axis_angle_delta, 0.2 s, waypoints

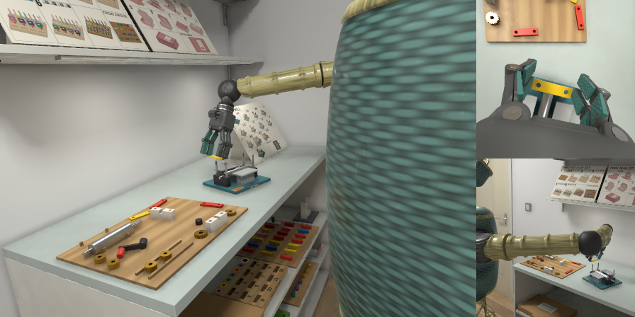R 826 -151 146, -3 42 -91, 100 8 0, 75. Base. Camera -102 480 395, 76 -60 -24, -63 -77 -7

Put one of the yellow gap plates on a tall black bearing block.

position: 0.3 -0.5 -0.6; rotation: -0.64 -0.63 -0.44 0.3; gripper: 6.5
base: 0.0 0.0 0.0
